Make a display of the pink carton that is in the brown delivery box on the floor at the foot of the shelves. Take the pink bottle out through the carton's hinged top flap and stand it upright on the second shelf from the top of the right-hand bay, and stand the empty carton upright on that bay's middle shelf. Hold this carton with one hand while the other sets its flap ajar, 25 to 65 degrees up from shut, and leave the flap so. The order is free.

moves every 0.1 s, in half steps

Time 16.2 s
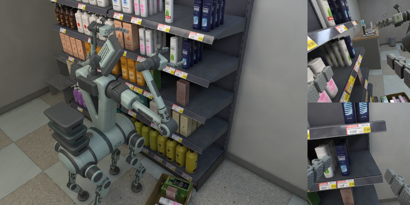C535 R528653578570513571565531431116e514722509 L448653662589513455455503411116e375722721

hold
R500504500 L500504500
R500514500e500514500 L500514500e500514500
R500528500e500528500 L500528500e500528500
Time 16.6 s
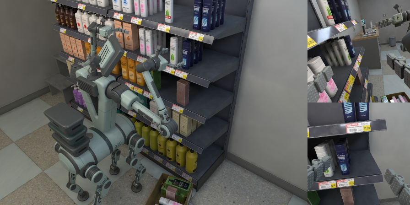C535 R527656578570513571565531431116e514723509 L448656662589513455455503411116e375724721

R500540500e500540500 L500540500e500540500
R500550500e499550502 L500550500e498550499
R500550500e499552502 L500550500e498550499
R500542500e500542500 L500542500e498542501
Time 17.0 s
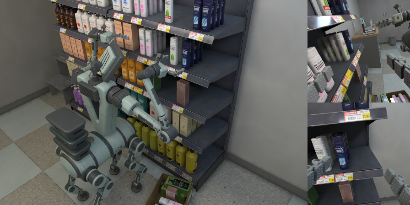C535 R528666578570512571565531431116e513733509 L448666662589513455455503411116e374734721

R500542500e500542500 L500542500e500542500
R500542500e500542500 L500542500e500542500
R500540500e500538500 L500538500e500538500
R500536500e500536500 L500536500e500536500
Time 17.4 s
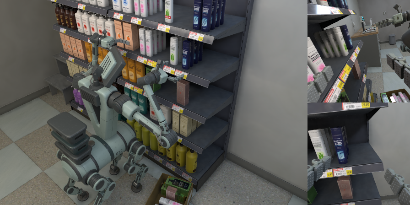C535 R527675578570513571565531431116e513743509 L448675661589513455455503411116e374743721

R500534500e500534500 L500536500e500536500
R500536500e500536500 L500536500e500536500
R500536500e500536500 L500536500e500536500
R500534500e500534500 L500534500e502534501
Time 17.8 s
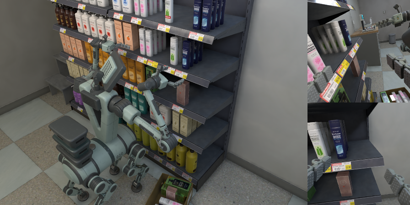C535 R528683578570512571565531431116e513751509 L448683661589513455455503411116e374751721

R500528500e501526498 L500528500e505528503
R500516500e501514498 L500516500e505516503
L500504500
hold
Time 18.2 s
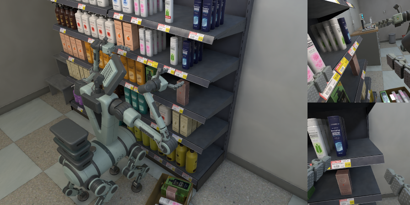C535 R527686578570512571565531431116e514754509 L448686662589513455455503411116e375755721

hold
hold
hold
R513526503493496506481
R526556505489492511500
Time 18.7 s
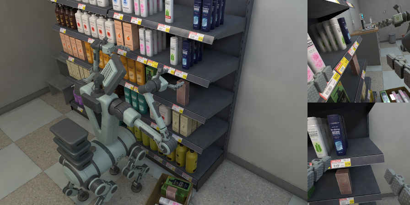C535 R528688578569515571565530431116e513755509 L448686662589513455455503411116e375755721

R537578507484490517500
R541590507480488518500
R539596508478486518500
R537600507477488521500
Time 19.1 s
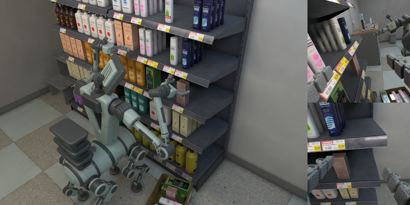C535 R537707580558533574568529433102e510768511 L448686662589513455455503411116e375755721

R530600504476490519500e476538494
R526602503476490517500
R521602503476490517500
R517602502475490515500e465526485
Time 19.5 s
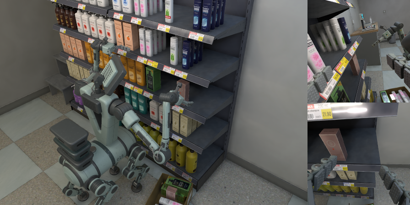C535 R543729581546554571570527434097e504776510 L448686662589513455455503411116e375755721

R512604499477492514500e455518473
R508604498477492514500e459518478
R504604499476492513500e460510476
R499604498476494513500e458500468
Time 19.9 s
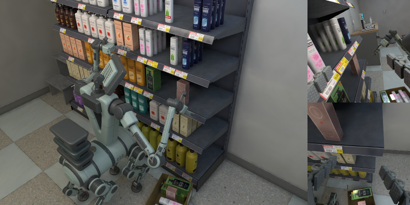C535 R545752581535570562572522434097e495780505 L448686662589513455455503411116e375755721

R495604495476494513500e462502473
R495602495476494511500
R492602494478494510500
R488602493478496510500
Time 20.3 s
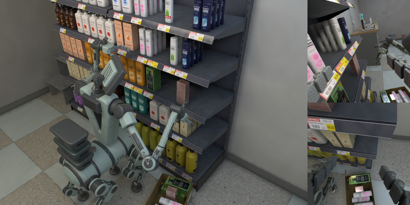C535 R544775580526582550573517434097e487782500 L448686662589513455455503411116e375755721

R485602492480496510500
R485602490479496508500
R484602488479496508500
R482600488482496509500
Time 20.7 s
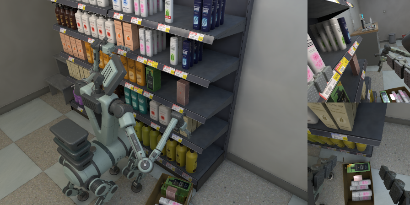C535 R541798578519591537575511434097e481783498 L448686662589513455455503411116e375755721

R480600487482496509500
R478600487483498507500
R477598485483498507500e482494488
R477598483485496506500
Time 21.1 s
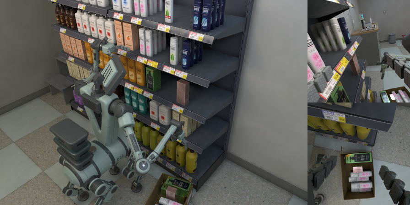C535 R536818576513595527575508435097e476783496 L448686662589513455455503411116e375755721

R477600483485496506500
R477600483485498506500
R478598481487498506500
R478596481489496505500
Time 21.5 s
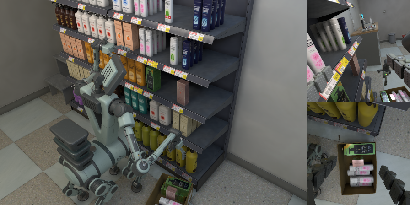C535 R532840572508598516577504436097e474783495 L448686662589513455455503411116e375755721

R478598479489496505500
R480598479491496505500
R482596478491496505500
R481596476492496502500
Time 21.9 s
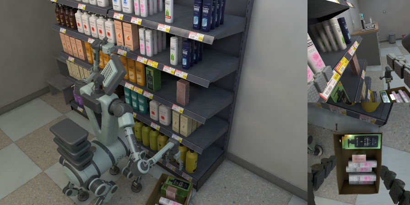C535 R526865567503600507579502438097e473786497 L448686662589513455455503411116e375755721

R481596476492496502500
R483598476494494502500
R486596473496494501500e487528520
R488594472497494503500e485530523
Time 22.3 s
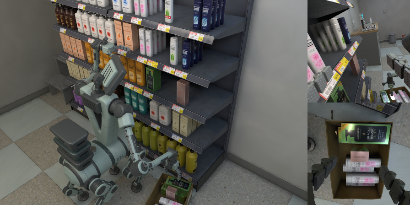C535 R523887561501600502581500442097e471792501 L448686662589513455455503411116e375755721

R489582476496494501500
R490564480498494501500
R495534489
R499510496
